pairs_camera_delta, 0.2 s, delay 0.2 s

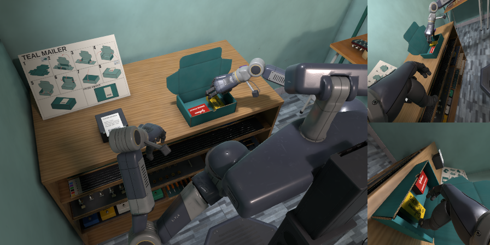R 153 -132 1372, -27 28 92, -91 24 -35, 61, tips 16 7 124, 24 83 125, 6 84 125, -10 40 66, -22 39 59. L -96 87 992, 2 60 80, -36 75 -55, 59, tips 15 -10 124, 24 -84 125, 7 -84 125, -10 -40 67, -21 -38 59. Base. Camera 1839, 1 -66 -75

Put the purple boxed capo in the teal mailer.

R: position x=+0 y=-33 z=-38 rotation rx=-0.1 ry=-0.1 rz=+0.0 grip=-3 thumb thumb_x=-1 thumb_y=+3 thumb_z=+1 index index_x=+0 index_y=+0 index_z=+0 middle middle_x=+0 middle_y=-1 middle_z=+0 ring ring_x=+0 ring_y=+0 ring_z=+0 little little_x=+0 little_y=+0 little_z=+0 | L: position x=+0 y=+0 z=+0 rotation rx=+0.0 ry=+0.1 rz=-0.1 grip=-1 thumb thumb_x=+0 thumb_y=+0 thumb_z=+0 middle middle_x=+0 middle_y=+0 middle_z=+0 ring ring_x=+0 ring_y=+0 ring_z=+0 little little_x=+0 little_y=+0 little_z=+0 | base forward=+0 left=+0 turn_left=+0.0
